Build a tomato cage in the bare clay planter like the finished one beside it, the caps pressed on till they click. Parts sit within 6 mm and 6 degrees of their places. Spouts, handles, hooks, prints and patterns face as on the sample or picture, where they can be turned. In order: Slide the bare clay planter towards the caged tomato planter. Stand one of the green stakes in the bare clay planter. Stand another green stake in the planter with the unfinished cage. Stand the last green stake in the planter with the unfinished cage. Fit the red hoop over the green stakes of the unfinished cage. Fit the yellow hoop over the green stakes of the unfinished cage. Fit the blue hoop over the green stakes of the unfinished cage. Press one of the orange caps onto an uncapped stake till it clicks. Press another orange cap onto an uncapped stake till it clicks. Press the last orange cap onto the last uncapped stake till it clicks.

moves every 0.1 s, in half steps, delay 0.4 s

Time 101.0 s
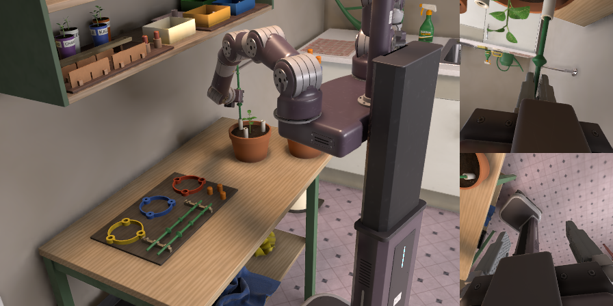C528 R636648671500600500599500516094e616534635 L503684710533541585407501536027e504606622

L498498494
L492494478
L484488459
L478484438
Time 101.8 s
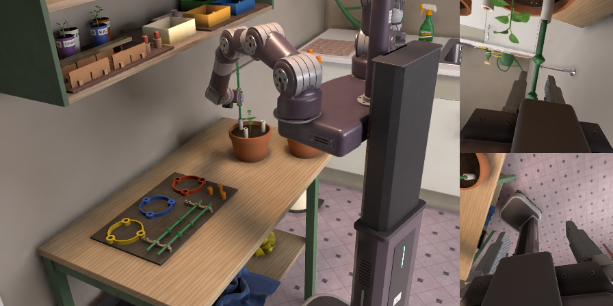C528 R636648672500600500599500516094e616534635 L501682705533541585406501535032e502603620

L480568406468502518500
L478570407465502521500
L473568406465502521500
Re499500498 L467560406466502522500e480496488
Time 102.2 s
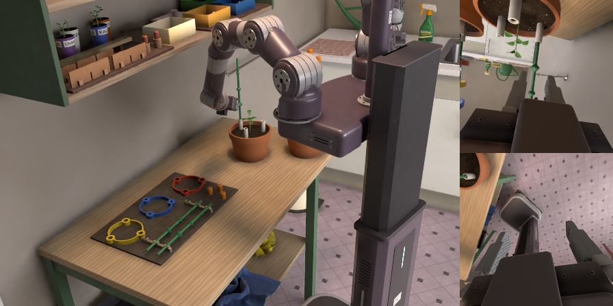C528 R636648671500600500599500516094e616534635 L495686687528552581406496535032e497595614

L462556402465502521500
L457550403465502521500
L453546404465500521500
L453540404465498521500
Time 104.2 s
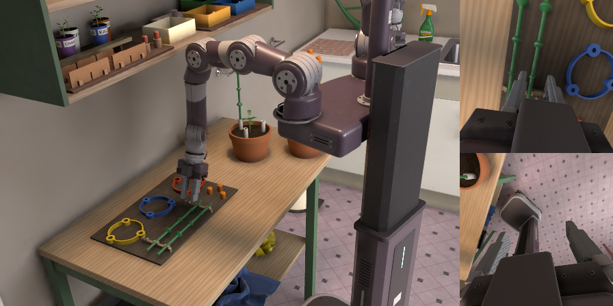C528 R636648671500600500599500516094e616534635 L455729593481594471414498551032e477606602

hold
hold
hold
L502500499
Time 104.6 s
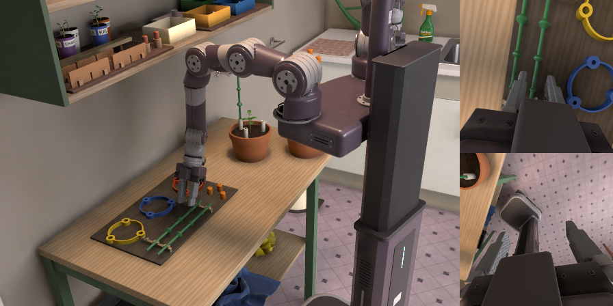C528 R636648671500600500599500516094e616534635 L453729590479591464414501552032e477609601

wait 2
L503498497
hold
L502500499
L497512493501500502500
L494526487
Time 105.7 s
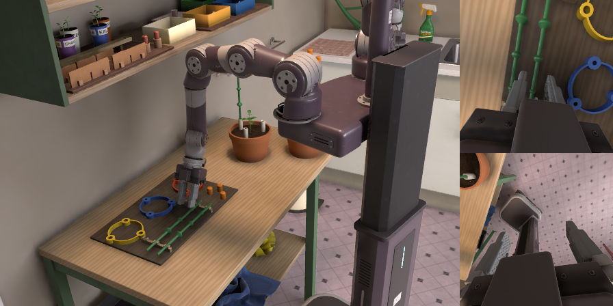C528 R636648671500600500599500516094e616534635 L453731589478591464414500552032e477610601

L502514499
hold
hold
L502498499500500500486
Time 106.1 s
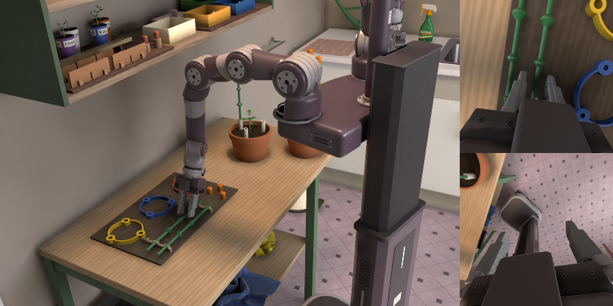C528 R636648671500600500599500516094e616534635 L452740587479591465414500552032e476618599

hold
hold
hold
L500498500500500500482
hold
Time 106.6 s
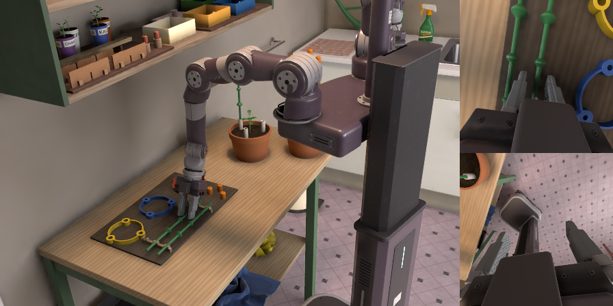C528 R636648671500600500599500516094e616534635 L452741587479591465414500552032e476620599

hold
hold
hold
hold
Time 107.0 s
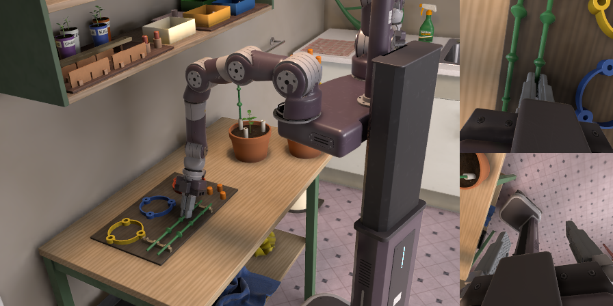C528 R636648671500600500599500516094e616534635 L452741587479591465414500552007e476620599

L502476499
L503452500
L512434511506498501500
L523426525511494501500
L538424547519490498500
L549430566527488496500
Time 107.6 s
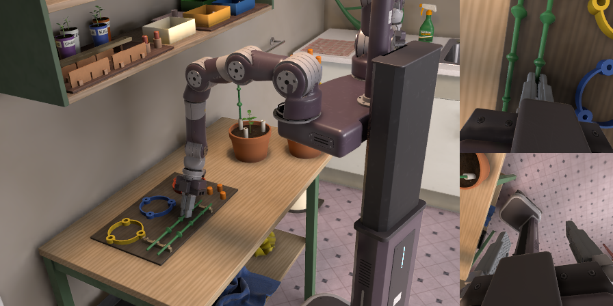C528 R636648671500600500599500516094e616534635 L452739587478591465414500552007e476618599

L555436577533492493500
L557438580535496492500
L558438581535498489500
L560438583536498487500
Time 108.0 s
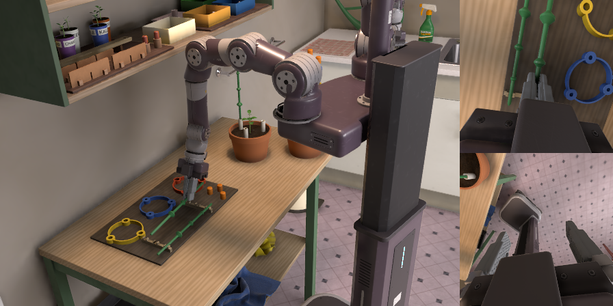C528 R636648671500600500599500516094e616534635 L457724594479594472413495548007e478602602

L561440584536500484500
L561440584535502482500
L561440585536504481500
Re499500498 L561440585535504479500e527462499
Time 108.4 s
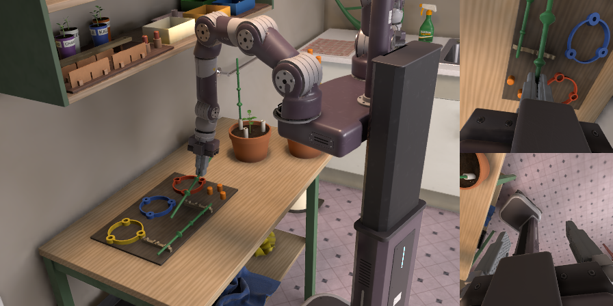C528 R636648671501600500599500516094e616534635 L467712609484598492410489543007e487586603

L562440583534504478500e521466504
L564438585532504476500e521470506
Re501496502 L565438584534504475500e521476506
L566438581533502474500
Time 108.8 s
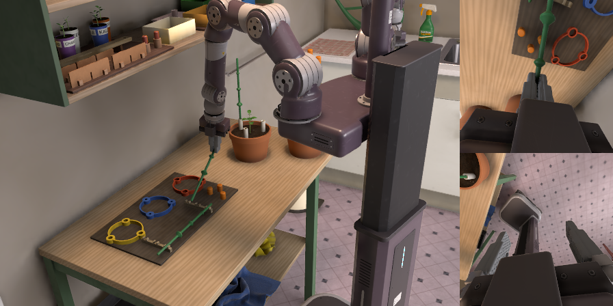C528 R636648671500600500599500516094e616534635 L481698629496598520409488540007e496575602

L566436581530502473500
L566434581530502473500
L566434581530500473500
L563434580528498474500
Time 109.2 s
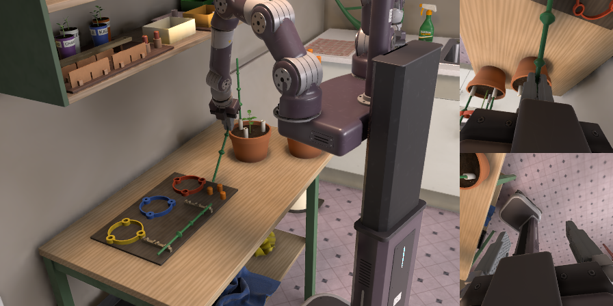C528 R636648671500600500599500516094e617534635 L495685647512590542409494540007e502568603

L561434582527496476500
L558432581525496477500
L552432584526494481500
L545432584527494486500
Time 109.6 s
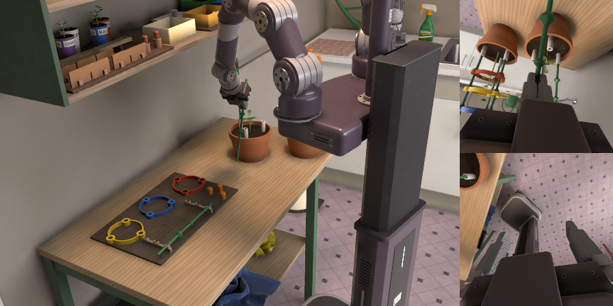C528 R636648671500600500599500516094e617534635 L509672664528576559408503540007e507565605

L533432589529494494500
L522438590528494503500
L511468574522496508500
L502502550518496509500
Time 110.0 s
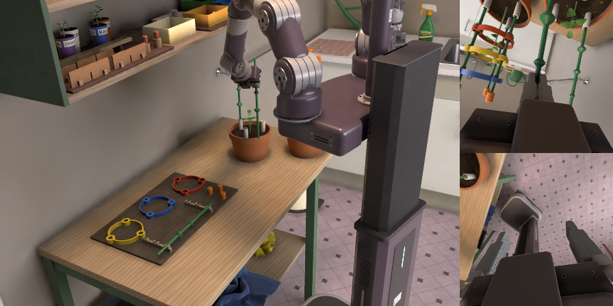C528 R636648671500600500599500516094e617534635 L521658682537559572408511538007e514564609

L497526525511498507500
L498534507
L499524498
hold
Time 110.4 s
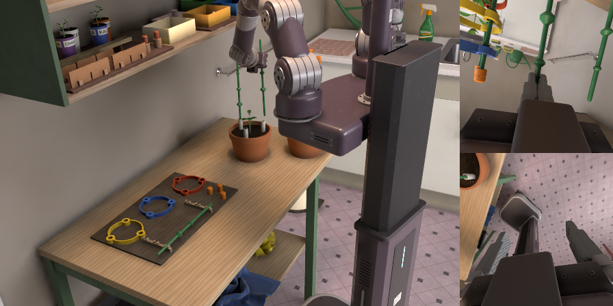C528 R636648671500600500599500516094e616534635 L527648700534545582407504537007e519566613

hold
hold
hold
hold
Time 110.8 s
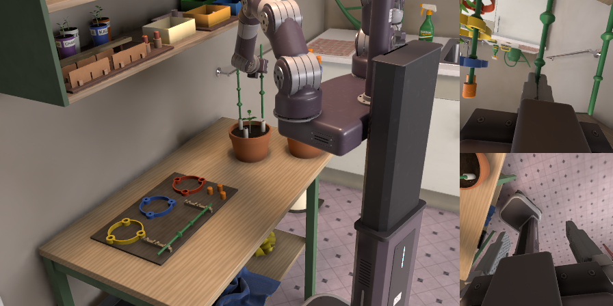C528 R636648671500600500599500516094e616534635 L526653704533542584407500536007e519572617

L497496497
hold
hold
hold
L501506494502500499500
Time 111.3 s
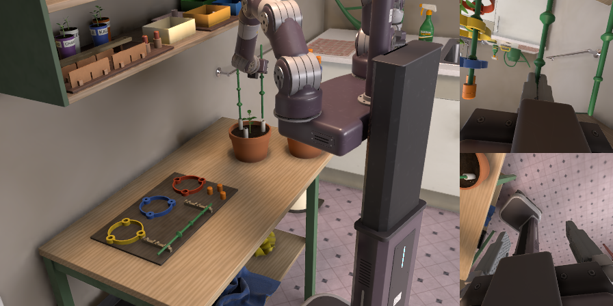C528 R636648671500600500599500516094e617534635 L526654704532542585407500536007e519572617

L501514494502500496500
L500516497
L500514497502500499500
L499512496
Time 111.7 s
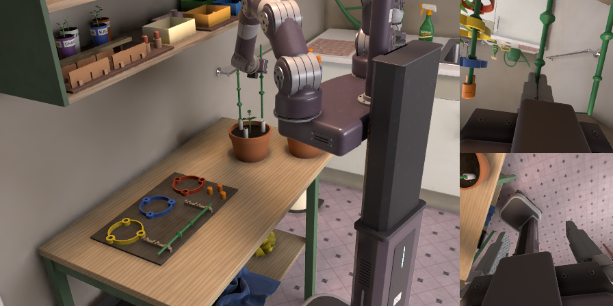C528 R636648671500600500599500516094e617534635 L526654704532542585407500536007e519572616

L501510494
L500514497
L502518499
hold
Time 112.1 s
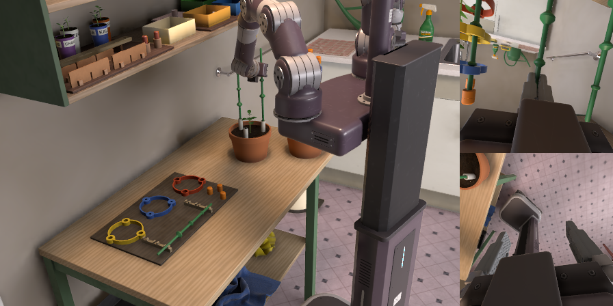C528 R636648671500600500599500516094e617534635 L526657703533541585407501536007e519575618

hold
hold
L501522502
L501528502
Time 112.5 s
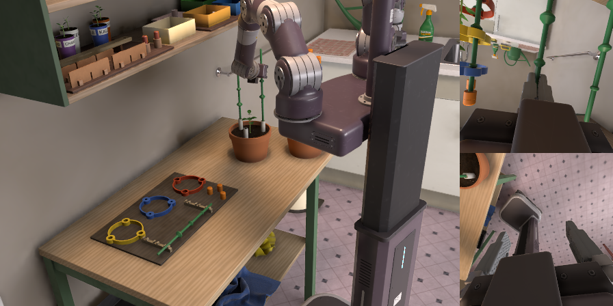C528 R636648671500600500599500516094e617534635 L526658703533541585407500536007e518576618

L501526502
hold
hold
L501538504
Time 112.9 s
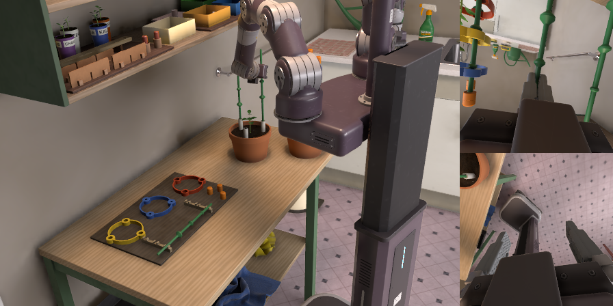C528 R636648671500600500599500516094e617534635 L526658703533541585407500536007e518577618

L501550504
L501560502
L501560502
L500558503
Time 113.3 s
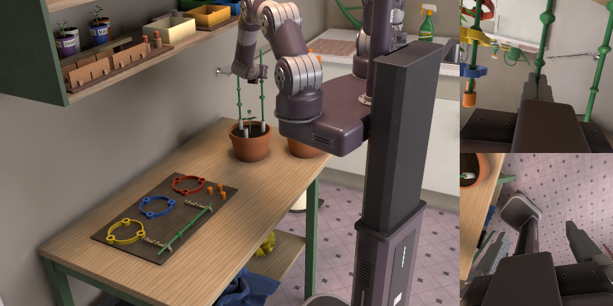C528 R636648670500600500599500516094e617534635 L526658703533541585407500536007e518577618

L500552503
L501546502
L501540502
L501536502
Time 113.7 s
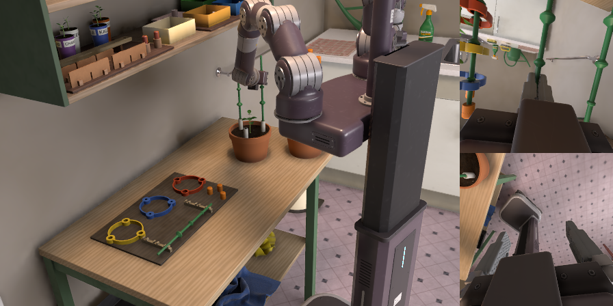C528 R636648670500600500599500516094e617534635 L526665703533540586407500536007e517582620

hold
hold
hold
L499518498
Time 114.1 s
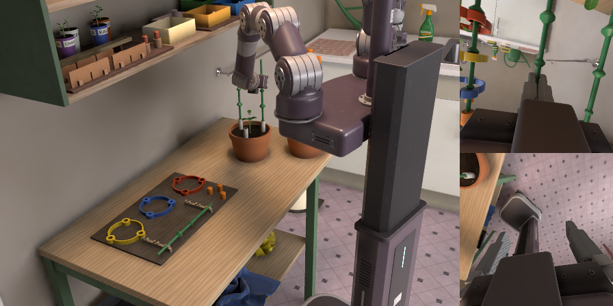C528 R636648670500600500599500516094e617534635 L526668703533540586407500536007e517586621

L499504496497498500526
L500500497
hold
hold
hold
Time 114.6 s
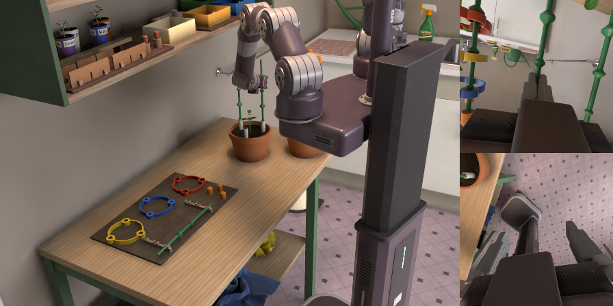C528 R636648670500600500599500516094e617534635 L526668703533539586407500536007e517586621

hold
L498498494
L491494479
L484490459
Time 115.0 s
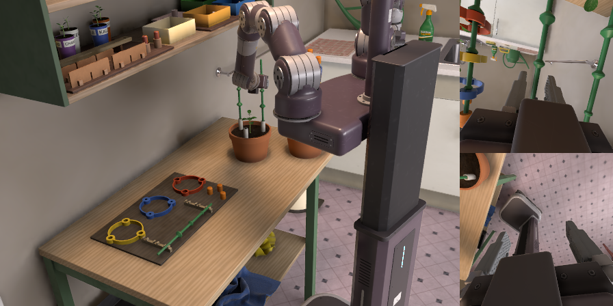C528 R636648672500600500599500516094e616534635 L526668704533541585406501535033e517584621

L478488441498502501500
L473492429496502501500
L471516423487500506500
L468546423476500512500
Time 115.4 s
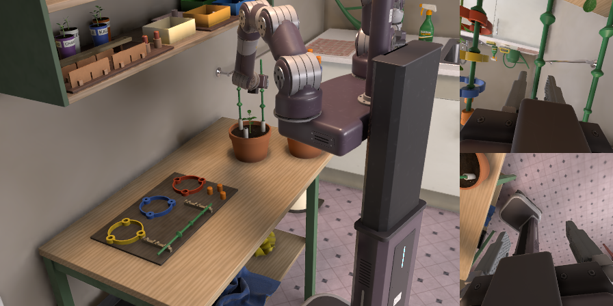C528 R636648671500600500599500516094e616534635 L526668702533541585406501535033e517583620

L465564422470500517500
L463572419467500516500
L460574416464500516500
L458570413464500516500
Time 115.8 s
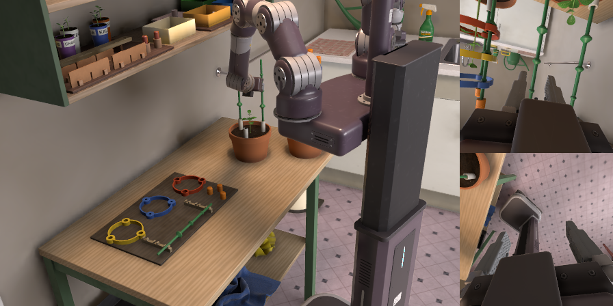C528 R636648671500600500599500516094e616534635 L520667688532545583406501535033e512578614

L458564413465500518500
Re499500498 L456560414465500518500e476504496
L456556417465500518500
L457552419463500517500
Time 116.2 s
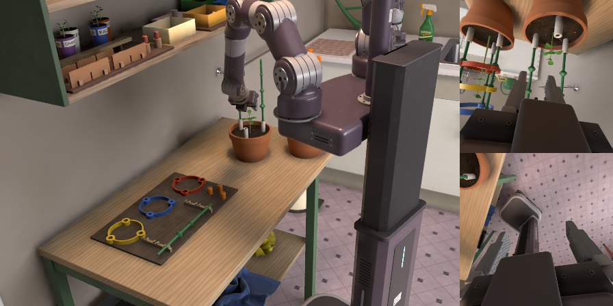C528 R636648671500600500599500516094e617534635 L513680674526564573407498536033e508578611

L457550422463502517500
L458546423465502518500
L458542423465502518500
L457540424463502517500
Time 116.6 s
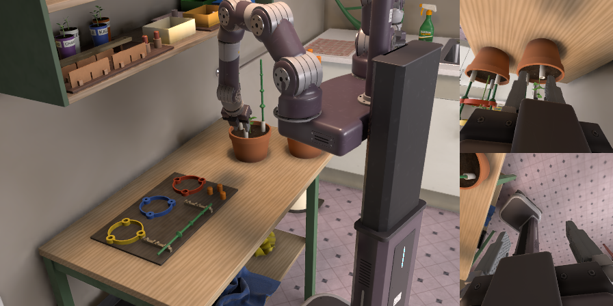C528 R636648671500600500599500516094e616534635 L503695654516584552407495537033e503579609

L456538427463502517500
L456538427465502518500
L458534429465502518500
L459532428465504518500
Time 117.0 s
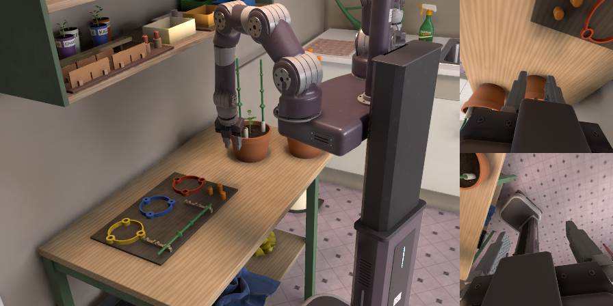C528 R636648671500600500599500516094e616534635 L494705638506595529408494540033e499582608

L459532428464504516500
L458530429463502517500
L459528430464502519500
L459528430465504518500
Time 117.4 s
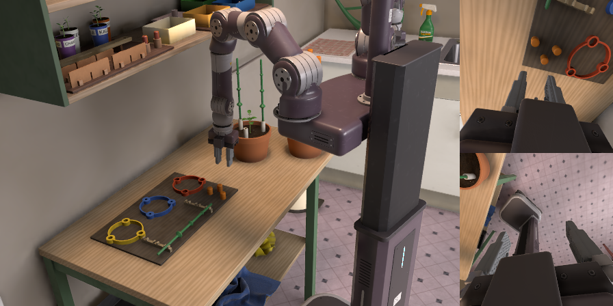C528 R636648671500600500599500516094e616534635 L485713623495600504410494543033e496587610

L460528429464504516500
L459528428464504516500
L460526429466502515500
L464524431467502514500
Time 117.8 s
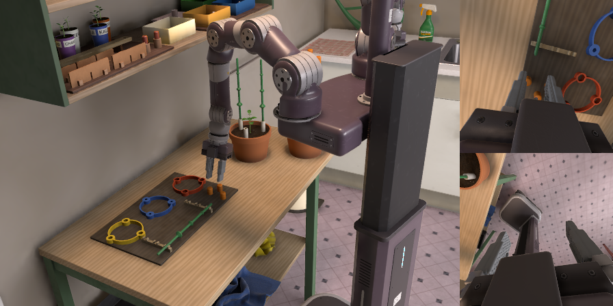C528 R636648671500600500599500516094e616534635 L477720608483596479412495547033e493595611

L470518444474502513500
L480512460482502510500
L491504479
hold
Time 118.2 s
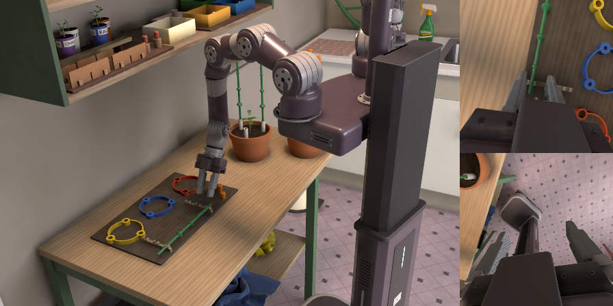C528 R636648671500600500599500516094e616534635 L468726593473586456413498550033e490608611

hold
hold
L500500497
L499502496
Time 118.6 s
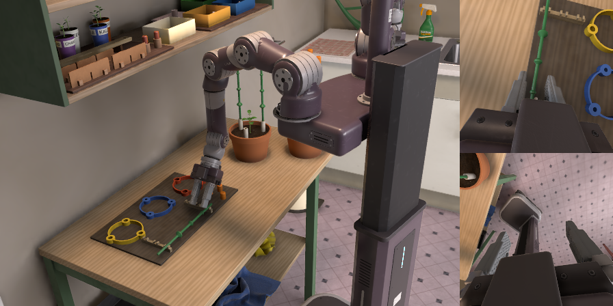C528 R636648671500600500599500516094e616534635 L464729585468577445414500551033e489615609

L494512489
L490524485500502500500
L492536484
L493540488500502500500
L495536491
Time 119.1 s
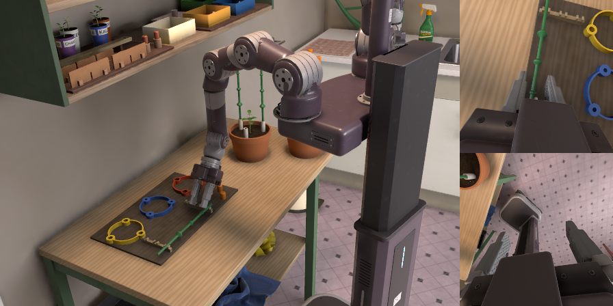C528 R636648671500600500599500516094e616534635 L463729585467577445414500551033e489616609

L499528496
L502514499
hold
hold
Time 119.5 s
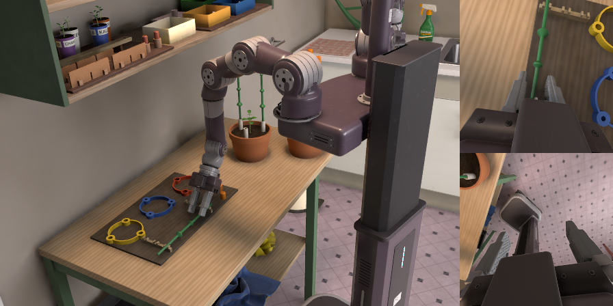C528 R636648671500600500599500516094e616534635 L461736582467577445414500552033e487623607

L502500499500500500485
hold
hold
L499498498
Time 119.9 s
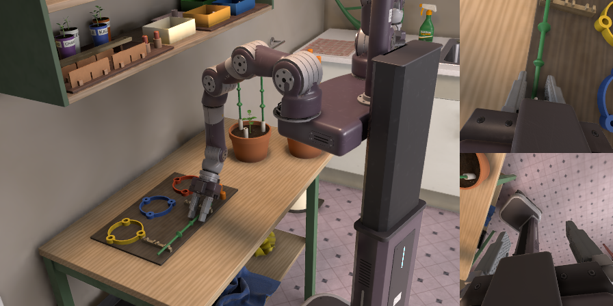C528 R636648671500600500599500516094e616534635 L461740582467577445415500552033e488627606

L499498498500500500483
hold
hold
hold
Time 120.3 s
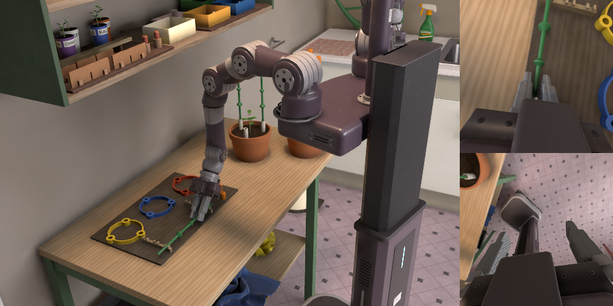C528 R636648671500600500599500516094e616534635 L461740582467577445415500552018e488627606

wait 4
L501500502
hold
hold
hold
L499478498
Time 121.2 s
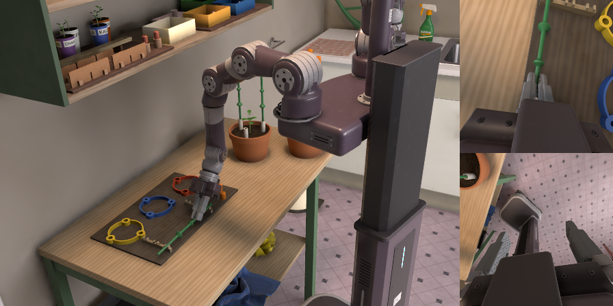C528 R636648671500600500599500516094e616534635 L461740582467577445415500552007e488627606

L500454500
L506436508504500499500
L514426520510500500500
L524424545520498496500
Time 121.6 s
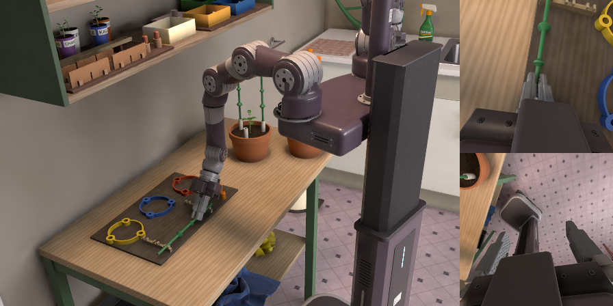C528 R636648671500600500599500516094e616534635 L461740582467577445415500552007e488627606

L533430566528496493500
L537434578534498491500
L538438582535498489500
L538442582537498488500
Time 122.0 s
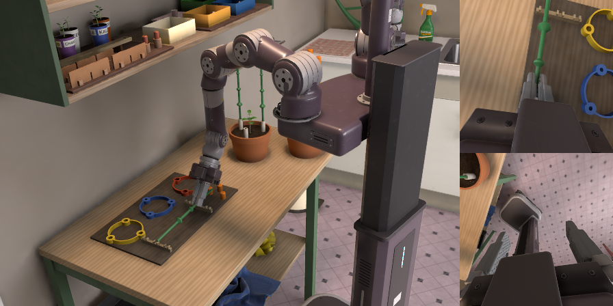C528 R636648671500600500599500516094e616534635 L463726586467580450415497552007e488613608

L536444582537500488500
L536446582537500488500
L537448583536500487500
L538446585537500485500
